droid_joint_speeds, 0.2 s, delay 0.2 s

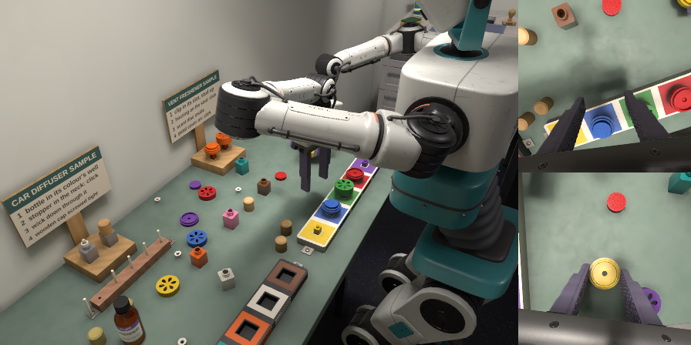R joints 81 38 -90 104 -94 69 -17, 453 -75 841, 4 29 -96, 99 -13 0, 49. L joints 106 35 -108 127 -85 75 -97, 327 111 886, 0 0 -100, -13 -99 0, 64. Torso joints 329. Base. Camera -109 881 1538, 51 -64 -58, -80 -60 -5

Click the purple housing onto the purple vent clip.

[0.12, -0.45, 0.01, 0.24, -0.10, 0.07, 0.72, 0.70, 0.08, 0.31, -0.17, -0.48, 0.08, 0.03, -0.62, 0.50, -0.002, 0.000, 0.000, 0.00]
